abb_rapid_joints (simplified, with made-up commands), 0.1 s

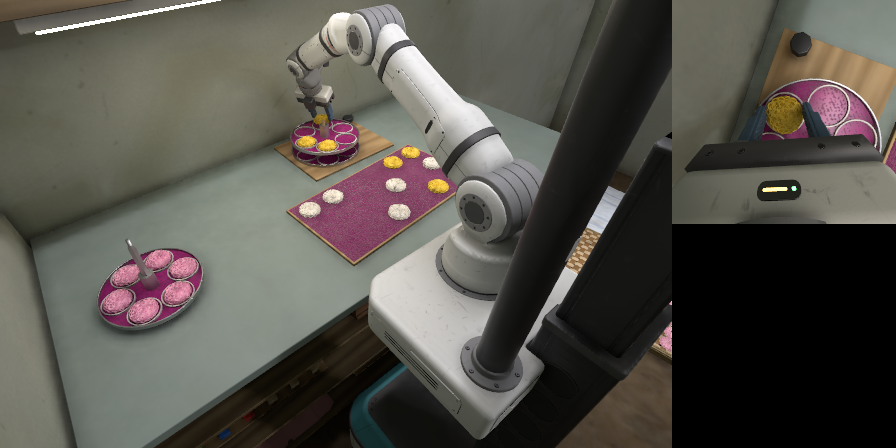R joints 6 59 59 -27 50 -106, 807 -155 894, 19 -38 -91, -90 -44 -1, 52. Torso joints 500. Base. Camera -183 499 1469, 61 -42 -67, -60 -80 -4
MoveAbsJ [5.7,59.5,59.1,-27.4,50.5,-106.2], v10, fine, tool0;
g_MoveTo 52.3;
Set_torso [499.8];
Set_base [0.0,0.0,0.0];

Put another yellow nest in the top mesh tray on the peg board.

MoveAbsJ [5.8,60.6,58.7,-27.7,49.8,-105.9], v80, fine, tool0;
g_MoveTo 49.6;
